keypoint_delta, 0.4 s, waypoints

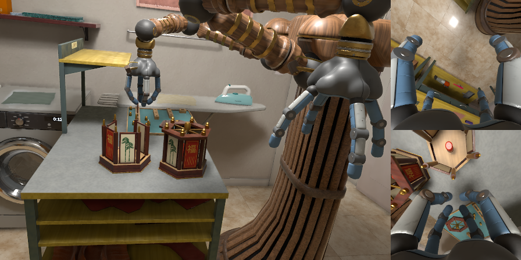R -190 315 1209, -1 100 3, -36 -3 93, 31, tips 0 -26 179, 25 0 179, 0 25 179, -25 0 179. L 297 203 570, 0 100 0, -2 0 100, 195, tips 0 110 179, 110 0 179, 0 -110 179, -110 0 179. Base. Camera 544, 3 33 94, 99 -10 0

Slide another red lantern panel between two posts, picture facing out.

R492492617511500506467497488t500499499i500500500m500500500r500500500 L500500499 B500500500
